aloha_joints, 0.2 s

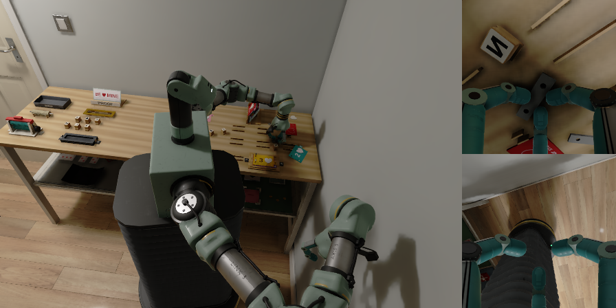R joints 111 66 -94 119 -117 122 -17, 394 -332 231, 0 0 -100, -87 -49 -1, 36, tips 0 -26 133, 23 13 133, -23 13 133. L joints 63 59 -70 80 -134 102 148, 510 451 4, 0 0 -100, -94 33 0, 19, tips 0 18 132, 17 -10 134, -14 -5 132. Torso joints 334. Base. Camera 47 -649 990, 14 71 -69, 99 -14 5
[1.107, 1.027, -1.213, 1.394, -2.346, 1.784, 2.580, 0.14, 0.000, 0.018, 0.132, 0.017, -0.010, 0.134, -0.014, -0.005, 0.132, 1.935, 1.153, -1.646, 2.085, -2.048, 2.122, -0.292, 0.25, 0.000, -0.026, 0.133, 0.023, 0.013, 0.133, -0.023, 0.013, 0.133, 0.334, 0.000, 0.000, 0.000]

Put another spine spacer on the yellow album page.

[1.149, 1.043, -1.220, 1.420, -2.350, 1.833, 2.568, 0.03, 0.000, 0.017, 0.131, 0.012, -0.007, 0.131, -0.011, -0.006, 0.130, 1.935, 1.154, -1.645, 2.085, -2.048, 2.122, -0.292, 0.26, 0.000, -0.026, 0.133, 0.023, 0.013, 0.133, -0.023, 0.013, 0.133, 0.334, 0.000, 0.000, 0.000]
